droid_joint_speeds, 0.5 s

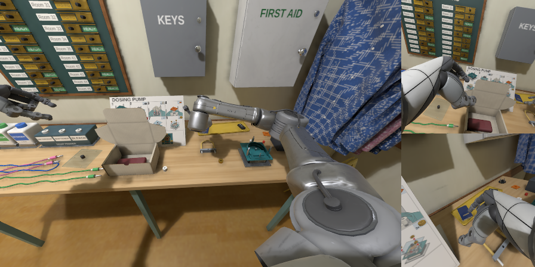R joints 57 62 -49 107 -152 95 -40, 711 -327 931, 66 13 -74, 19 -98 0, 47, tips 12 8 134, 16 94 136, 7 47 80, -11 44 71. L joints 53 61 -16 93 -94 60 -138, 681 199 1170, 14 -73 -67, -98 1 -22, 26, tips 14 -21 134, 16 -81 135, 7 -47 80, -11 -43 71. Torso joints 646. Base. Head -28 37. Camera 133 -41 1359, 71 -38 -60, -47 -88 0

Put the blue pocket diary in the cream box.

[0.36, -0.13, -0.45, -0.71, 0.11, 0.03, 0.39, 0.55, 0.000, 0.000, 0.000, 0.000, 0.000, 0.000, 0.000, 0.000, 0.000, 0.000, 0.000, 0.000, 0.00, 0.00, 0.00, 0.00, 0.00, 0.00, 0.00, 0.75, 0.000, 0.000, 0.000, 0.000, 0.000, 0.000, 0.000, 0.000, 0.000, 0.000, 0.000, 0.000, 0.000, 0.000, 0.000, 0.000, 0.00, 0.00]
